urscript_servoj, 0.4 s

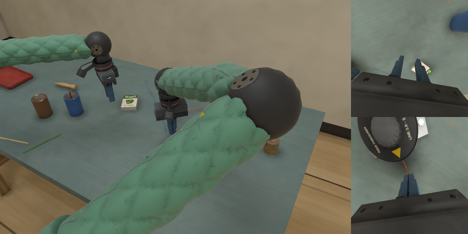R joints -39 133 30 111 116 -64 15, 718 -360 47, 0 0 -100, -43 90 0, 2. L joints 106 17 -94 89 -75 90 -158, 780 -103 129, 0 0 -100, 76 65 -1, 30. Torso joints 488. Camera -53 -599 742, 76 22 -62, 24 -97 -5
servoj([-0.6824, 2.3208, 0.5255, 1.9373, 2.0189, -1.1180, 0.2603]) # right
rq_move(251) # right
servoj([1.8485, 0.2944, -1.6460, 1.5553, -1.3091, 1.5730, -2.7536]) # left
rq_move(184) # left
set_torso([0.488])

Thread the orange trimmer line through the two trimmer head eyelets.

servoj([-0.6607, 2.2941, 0.5109, 1.9643, 2.0046, -1.1247, 0.2467]) # right
rq_move(255) # right
